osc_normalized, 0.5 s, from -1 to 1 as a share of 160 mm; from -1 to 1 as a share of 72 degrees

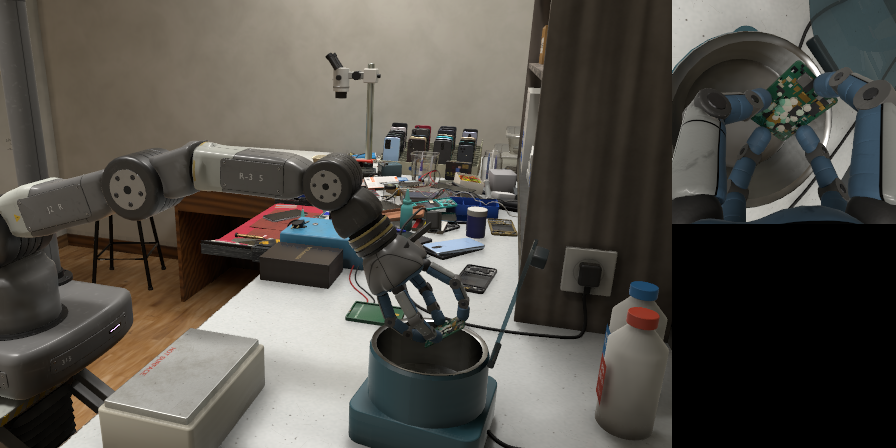R 694 17 151, 61 2 -79, 2 -100 -1, 31, tips 0 -22 123, 37 0 123, 0 23 124, -24 0 123. Camera 758 -656 487, -27 92 -29, 96 29 2

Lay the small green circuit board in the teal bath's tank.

[0.073, -0.001, -0.285, 0.002, -0.005, 0.000, 0.75, 0.000, 0.000, 0.000, 0.000, 0.000, 0.000, 0.000, 0.000, 0.000, 0.000, 0.000, 0.000]
